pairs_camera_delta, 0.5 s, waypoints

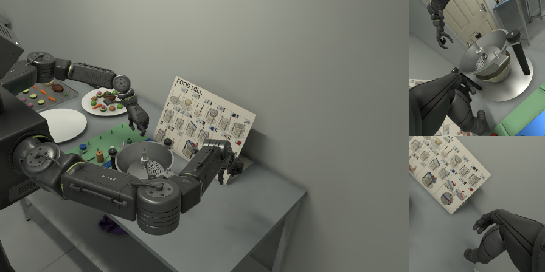R 71 132 1239, -5 79 61, 59 -47 66, 40, tips 13 13 104, 20 65 105, 5 66 105, -8 34 55, -18 33 50. L -263 -11 1510, -4 80 60, -71 -45 55, 22, tips 13 -15 91, 13 -63 92, 5 -37 62, -8 -34 56, -18 -33 50. Base. Camera 1063, 5 -80 -60

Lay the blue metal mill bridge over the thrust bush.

R: position x=+0 y=+0 z=+0 rotation rx=-0.1 ry=+0.0 rz=+0.0 grip=+1 thumb thumb_x=+0 thumb_y=+0 thumb_z=+0 index index_x=+0 index_y=+0 index_z=+0 middle middle_x=+0 middle_y=+0 middle_z=+0 ring ring_x=+0 ring_y=+0 ring_z=+0 little little_x=+0 little_y=+0 little_z=+0 | L: position x=-47 y=+50 z=+92 rotation rx=+0.4 ry=-2.6 rz=-1.4 grip=+1 thumb thumb_x=+0 thumb_y=+0 thumb_z=+0 index index_x=-1 index_y=+0 index_z=+0 middle middle_x=+0 middle_y=+0 middle_z=+0 ring ring_x=+0 ring_y=+0 ring_z=+0 little little_x=+0 little_y=+0 little_z=+0 | base forward=+0 left=+0 turn_left=+0.0
